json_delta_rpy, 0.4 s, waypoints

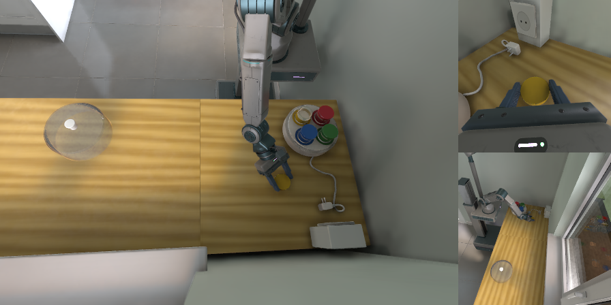R 647 -7 45, 64 51 -58, 62 -78 0, 59. Camera 816 -267 827, -34 8 -94, 4 100 8

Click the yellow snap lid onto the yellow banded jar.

{"arm": {"position": {"x": -97.4, "y": 40.8, "z": 108.3}, "rotation": {"roll": 0.0, "pitch": 0.3, "yaw": 17.0}, "grip": 0.45}}
